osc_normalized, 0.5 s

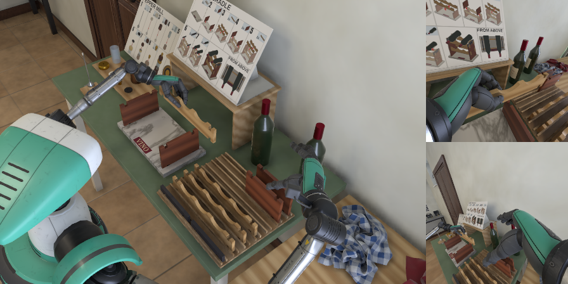R 511 -293 1315, -1 85 -53, 88 26 40, 96, tips 15 -12 123, 21 106 124, 4 106 125, -13 107 122, -28 104 102. L 606 302 1066, 1 -69 -72, -98 12 -14, 7, tips 16 -35 124, 20 -59 125, 4 -55 125, -12 -52 121, -28 -54 110. Base. Camera -35 -736 2087, 42 56 -71, 79 -61 0

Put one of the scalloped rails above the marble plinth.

[0.000, 0.000, 0.000, 0.000, 0.000, 0.000, -1.00, 0.000, 0.000, 0.000, 0.000, 0.000, 0.000, 0.000, 0.000, 0.000, 0.000, 0.000, 0.000, 0.000, 0.000, 0.000, 0.014, 0.614, -0.090, -0.032, -0.005, -0.007, 1.00, 0.000, 0.000, 0.000, 0.000, 0.000, 0.000, 0.000, 0.000, 0.000, 0.000, 0.000, 0.000, 0.000, 0.000, 0.000, 0.000, 0.000, 0.000]
